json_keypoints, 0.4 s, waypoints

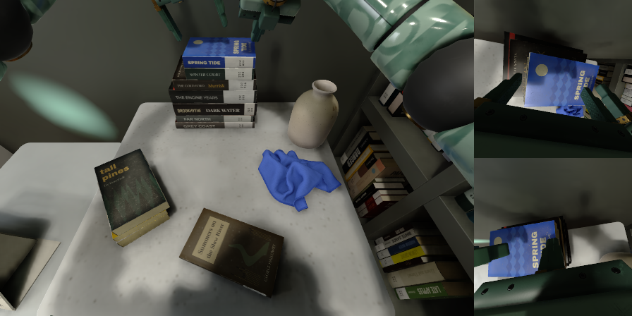R 752 45 1006, 54 25 -80, 24 -96 -14, 0. L 737 178 1021, 27 -25 -93, 7 -96 28, 110. Base. Head 9 52. Camera 224 11 1190, 61 9 -78, 15 -99 0
{"right": {"points": [686.8, 14.7, 1102.3, 749.2, 54.3, 1007.2, 754.0, 35.0, 1004.4]}, "left": {"points": [704.6, 208.4, 1132.3, 741.0, 116.0, 1038.7, 732.0, 240.5, 1002.5]}, "base": [0.0, 0.0, 0.000], "head": [0.150, 0.900]}

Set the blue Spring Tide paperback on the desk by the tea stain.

{"right": {"points": [687.0, 14.5, 1099.3, 749.1, 54.3, 1004.1, 754.0, 34.9, 1001.3]}, "left": {"points": [705.5, 208.7, 1131.4, 741.9, 116.2, 1037.9, 732.8, 240.8, 1001.6]}, "base": [-0.2, 0.0, 0.000]}
